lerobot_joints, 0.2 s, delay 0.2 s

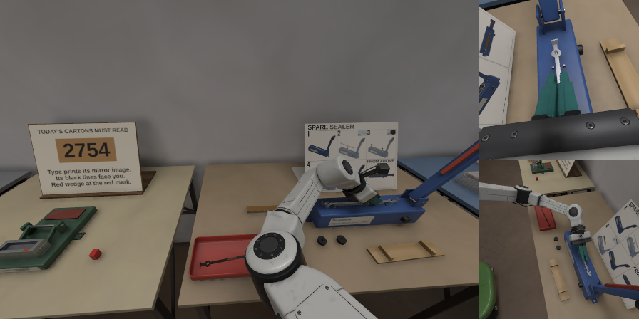R joints -23 62 83 73 -109 -55 -117, 837 -345 94, -9 -81 -57, -99 11 0, 6. Torso joints 348. Base. Camera 530 180 510, 83 -14 -54, -17 -99 0
{"j1.pos": -22.6, "j2.pos": 62.5, "j3.pos": 82.6, "j4.pos": 73.3, "j5.pos": -108.6, "j6.pos": -55.1, "j7.pos": -117.0, "grip.pos": 6, "t1.pos": 347.9, "forward.pos": 0.0, "left.pos": 0.0, "turn_left.pos": 0.0}

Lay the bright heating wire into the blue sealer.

{"j1.pos": -22.6, "j2.pos": 62.5, "j3.pos": 82.6, "j4.pos": 73.3, "j5.pos": -108.5, "j6.pos": -55.1, "j7.pos": -117.0, "grip.pos": 45, "t1.pos": 347.9, "forward.pos": 0.0, "left.pos": 0.0, "turn_left.pos": 0.0}
